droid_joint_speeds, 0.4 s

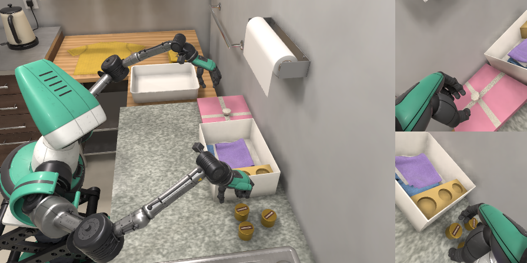R joints 137 47 -93 70 99 -75 4, 696 -260 108, -4 0 -100, 93 35 -3, 65, tips 15 9 125, 24 88 126, 6 89 125, -10 41 66, -21 40 59. L joints 145 47 -95 69 95 -72 12, 706 279 186, 13 -3 -99, -97 20 -13, 29, tips 15 -25 124, 21 -68 126, 4 -69 126, -13 -69 121, -28 -71 109. Torso joints 73. Base. Camera 504 -867 890, 10 76 -64, 99 -13 0

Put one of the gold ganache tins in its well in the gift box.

[-0.15, -0.36, -0.05, -0.51, -0.08, -0.02, 0.00, 0.29, 0.000, -0.009, 0.000, 0.000, 0.000, 0.000, 0.000, 0.000, 0.000, 0.000, 0.000, 0.000, 0.000, 0.000, 0.000, 0.00, 0.00, 0.00, 0.00, 0.00, 0.00, 0.00, 0.71, 0.000, 0.000, 0.000, 0.000, 0.000, 0.000, 0.000, 0.000, 0.000, 0.000, 0.000, 0.000, 0.000, 0.000, 0.000, 0.000, 0.000, 0.000, 0.000]
